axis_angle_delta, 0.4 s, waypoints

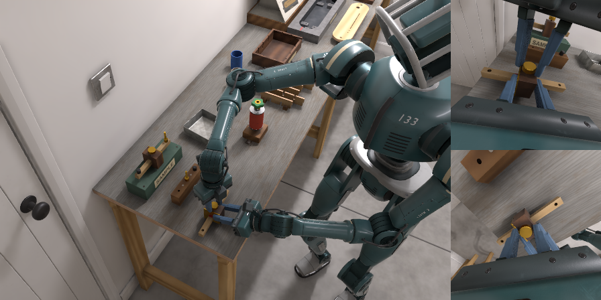R 544 -200 73, -1 1 -100, -100 -9 1, 30. L 533 -180 42, 45 -83 -34, -88 -48 0, 35. Base. Camera 932 402 1149, -38 -54 -75, -82 58 1

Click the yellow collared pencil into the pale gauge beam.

right position: -0.1 0.0 0.8; rotation: -0.69 0.46 0.56 0.6; gripper: 4.0
left position: 0.1 0.0 -0.1; rotation: 0.25 0.18 0.95 0.3; gripper: 0.0
base: 0.0 0.0 0.0
